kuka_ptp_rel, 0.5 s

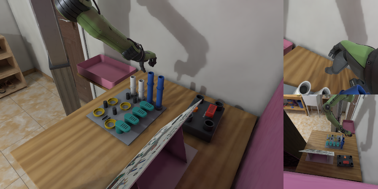R joints -48 69 100 12 57, 330 -382 179, 23 18 -96, 89 36 28, 44, tips 15 18 124, 24 76 126, 6 76 125, -10 40 66. Torso joints 901. Base. Camera -63 -1158 662, 33 72 -61, 91 -41 0

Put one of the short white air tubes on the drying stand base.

PTP_REL {A1 -9.29, A2 7.50, A3 -2.75, A4 12.80, A5 -3.72}
GRIP(43.9)
